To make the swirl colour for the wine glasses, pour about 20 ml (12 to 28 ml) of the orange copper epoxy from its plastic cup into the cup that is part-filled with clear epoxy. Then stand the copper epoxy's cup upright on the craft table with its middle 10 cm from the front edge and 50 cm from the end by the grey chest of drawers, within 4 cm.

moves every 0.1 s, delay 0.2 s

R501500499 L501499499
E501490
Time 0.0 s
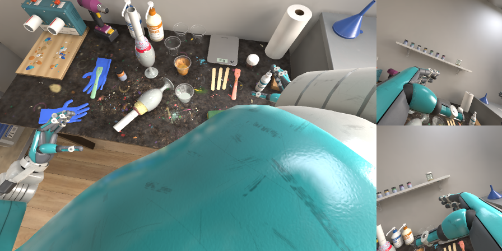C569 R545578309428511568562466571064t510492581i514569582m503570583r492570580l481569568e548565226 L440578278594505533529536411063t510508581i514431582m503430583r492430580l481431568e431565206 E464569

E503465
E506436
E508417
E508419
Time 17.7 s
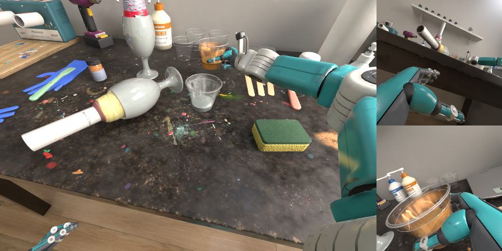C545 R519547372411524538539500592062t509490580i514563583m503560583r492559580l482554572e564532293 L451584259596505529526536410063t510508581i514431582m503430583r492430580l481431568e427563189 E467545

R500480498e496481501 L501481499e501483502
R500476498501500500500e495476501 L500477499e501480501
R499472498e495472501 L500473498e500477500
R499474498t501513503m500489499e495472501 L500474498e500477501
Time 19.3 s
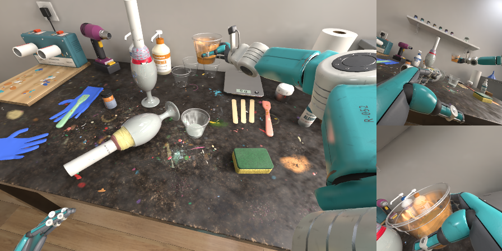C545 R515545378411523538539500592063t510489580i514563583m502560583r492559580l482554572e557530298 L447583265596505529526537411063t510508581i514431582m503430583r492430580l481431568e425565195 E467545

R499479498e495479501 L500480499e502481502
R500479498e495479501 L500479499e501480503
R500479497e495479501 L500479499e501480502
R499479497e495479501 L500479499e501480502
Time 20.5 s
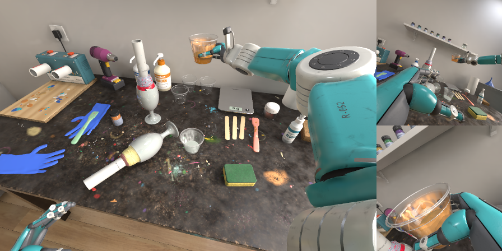C545 R513547381411523538539499592063t510489580i514563583m502560583r492559580l482554572e551530301 L445585269596505529526536410063t510508581i514431582m503430583r492430580l481431568e424565199 E467545

R500499497 L500498498
hold
hold
hold
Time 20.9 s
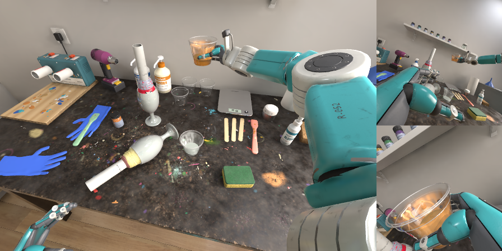C545 R513548381411524538539500592063t510489580i514563583m502560583r492559580l482554572e551530301 L445585269596505529526536410063t510508581i514431582m503430583r492430580l481431568e425565199 E467545

R504509495502499499500
R508521493503499497500
R512532490504499496500
R515538488505498495500
R517543486506498494500
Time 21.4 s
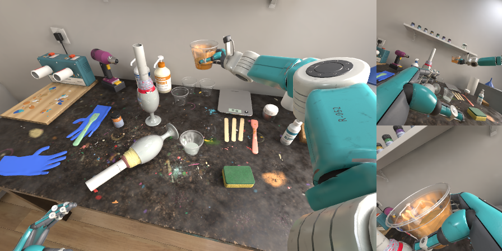C545 R514552381411525538538498592063t510489580i514563583m502560583r492559580l482554572e553534300 L445585269596505529526536410063t510508581i514431582m503430583r492430580l481431568e425565199 E467545

R517546485506498493500
R516548484506498491500
R515548483506498490500
R513547481507498489500
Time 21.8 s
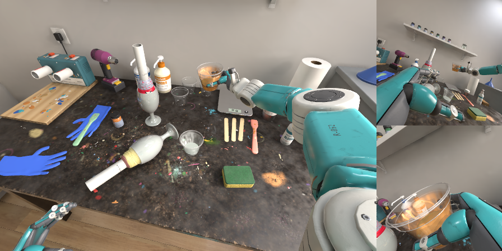C545 R521571376412529538535487593063t510489580i514563583m502560583r492559580l482554572e555544298 L445585269596505529525536410063t510508581i514431582m503430583r492430580l481431568e424565199 E467545

R510545479507498487500
R505538478507498485500
R500529477508499484500
R493517478508500483500
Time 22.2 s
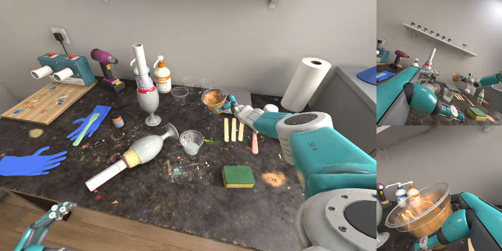C545 R527591369417540538529473592063t510489580i514563583m502560583r492559580l482554572e553555295 L445585269596505529526536410063t510508581i514431582m503430583r492430580l481431568e424565199 E467545

R488506480508500483500
R486498483507499485500e513492496
R488496486506499486500
R491496489506499488500
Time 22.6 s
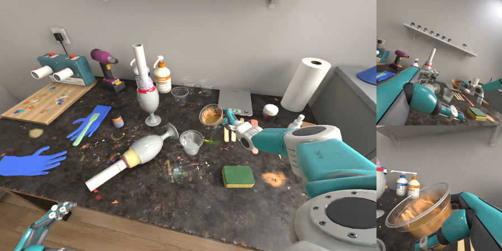C545 R525601361427554543520457588063t510489580i514563583m502560583r492559580l482554572e558558291 L445585269596505529526536410063t510508581i514431582m503430583r492430580l481431568e424565199 E467545

R493497491505500490500
hold
R499498498501500498500i499496500
Rt500517504i500493501m500491499
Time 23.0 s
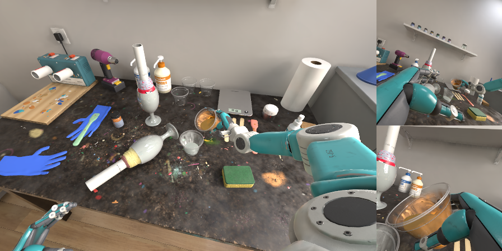C545 R521600357437562547511447584063t510489580i514563583m502560583r492559580l482554572e561555291 L445585269596505529526536410063t510508581i514431582m503430583r492430580l481431568e424565199 E467545

hold
hold
hold
hold
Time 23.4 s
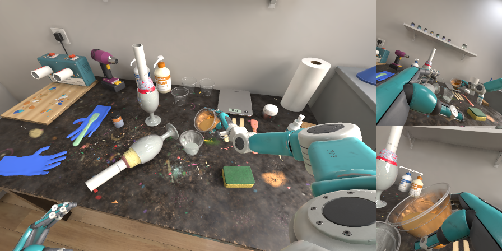C545 R521600356438562548511446584062t510490580i514563583m502560583r491559580l482554572e562555290 L445585269596505529526536410063t510508581i514431582m503430583r492430580l481431568e424565199 E467545

hold
hold
hold
hold
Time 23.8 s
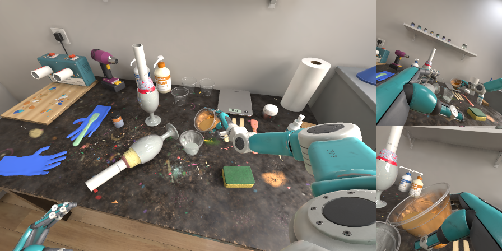C545 R521600357438562548511446584062t510490580i514563583m502560583r491559580l482554572e562555290 L445585269596505529526536410063t510508581i514431582m503430583r492430580l481431568e424565199 E467545

hold
hold
hold
hold
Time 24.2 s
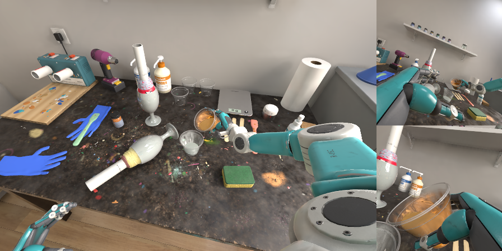C545 R521600357438562548511446584062t510490580i514563583m502560583r491559580l482554572e562555290 L445585269596505529526536410063t510508581i514431582m503430583r492430580l481431568e424565199 E467545

hold
hold
hold
R491498491504500493500
